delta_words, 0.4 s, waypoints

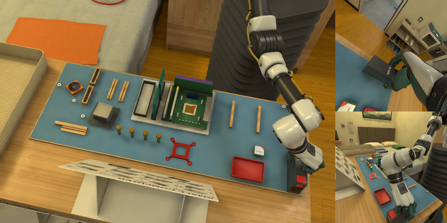R 484 1028 495, 0 100 0, 98 0 -20, 56, tips 15 11 125, 23 82 126, 7 82 125, -10 40 66, -22 39 60. Base. Camera 1113, 4 83 55, 100 -5 0

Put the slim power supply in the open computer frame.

R right 0 close 10t500507500i500496500m500495500r500500500l500500500 B500500500
